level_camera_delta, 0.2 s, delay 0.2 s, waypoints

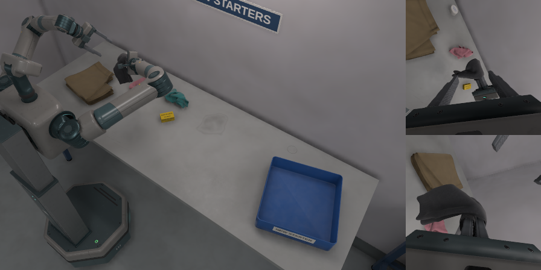R -440 1228 1566, -47 41 78, 10 -86 51, 4. L -528 1112 1514, 55 77 33, 66 -64 40, 90. Base. Camera 1565, 2 78 63, 100 -2 0

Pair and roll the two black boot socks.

R501500500500500499496 L500500500500500501500 B500499500
